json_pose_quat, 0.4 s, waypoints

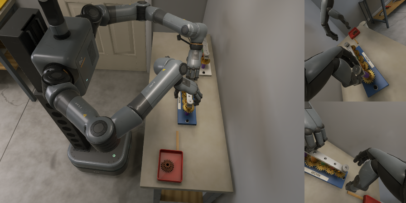R 588 -82 188, 0 0 -100, 100 -2 0, 69, tips 17 4 124, 28 90 125, 6 90 125, -16 90 121. L 604 110 133, 1 0 -100, -3 100 0, 39, tips 17 -19 124, 26 -75 125, 6 -74 124, -15 -74 121. Base. Camera 504 -674 981, -7 57 -82, 99 12 0
{"right": {"position": [0.588, -0.082, 0.188], "rotation": [0.001, 0.714, 0.700, -0.001], "gripper": 0.069, "thumb": [0.017, 0.004, 0.124], "index": [0.028, 0.090, 0.125], "middle": [0.006, 0.090, 0.125], "ring": [-0.016, 0.090, 0.121]}, "left": {"position": [0.604, 0.110, 0.133], "rotation": [0.004, -0.014, 1.000, 0.001], "gripper": 0.039, "thumb": [0.017, -0.019, 0.124], "index": [0.026, -0.075, 0.125], "middle": [0.006, -0.074, 0.124], "ring": [-0.015, -0.074, 0.121]}, "base": [0.000, 0.000, 0.000]}

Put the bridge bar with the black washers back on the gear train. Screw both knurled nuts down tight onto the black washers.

{"right": {"position": [0.587, -0.082, 0.188], "thumb": [0.017, 0.003, 0.124], "index": [0.027, 0.090, 0.125]}, "left": {"position": [0.600, 0.111, 0.133], "rotation": [0.004, -0.318, 0.948, 0.003], "thumb": [0.017, -0.019, 0.123]}}
